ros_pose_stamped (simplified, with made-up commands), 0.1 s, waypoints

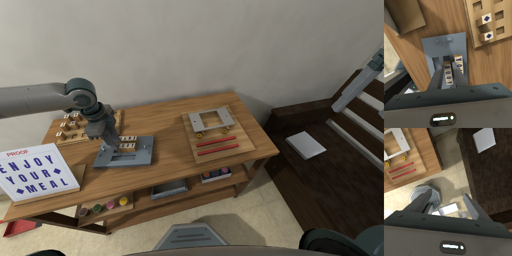R 388 -473 326, 0 0 -100, -30 -96 0, 102. L 503 296 71, 0 1 -100, 100 1 0, 29. Base. Camera 132 -6 584, 65 -4 -76, -6 -100 0
right_pose: {position: {x: 0.3879, y: -0.4726, z: 0.3255}, orientation: {x: 0.989, y: -0.149, z: 0.002, w: 0.000}}
right_gripper: {position: 0.1017}
left_pose: {position: {x: 0.5026, y: 0.2959, z: 0.0709}, orientation: {x: -0.704, y: -0.710, z: -0.003, w: 0.002}}
left_gripper: {position: 0.0288}
base: {forward: 0.0000, left: 0.0000, turn_left: 0.000}

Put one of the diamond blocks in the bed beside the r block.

right_pose: {position: {x: 0.3878, y: -0.4722, z: 0.3251}, orientation: {x: 0.990, y: -0.144, z: 0.002, w: 0.000}}
left_pose: {position: {x: 0.5207, y: 0.3070, z: 0.0916}, orientation: {x: -0.705, y: -0.709, z: -0.005, w: -0.001}}
left_gripper: {position: 0.0338}
